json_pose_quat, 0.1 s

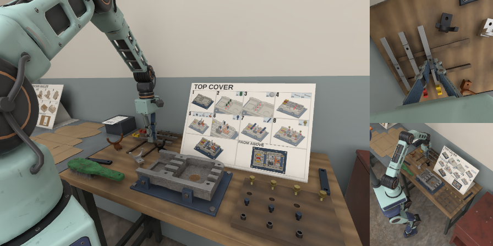R 517 335 19, -1 -1 -100, -96 -26 1, 13. Base. Camera 53 -311 360, 68 64 -34, 67 -74 -6
{"arm": {"position": [0.517, 0.335, 0.019], "rotation": [0.004, 0.795, -0.607, -0.001], "gripper": 0.013}, "base": [0.000, 0.000, 0.000]}

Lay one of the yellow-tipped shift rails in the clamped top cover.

{"arm": {"position": [0.517, 0.335, 0.023], "gripper": 0.000}}
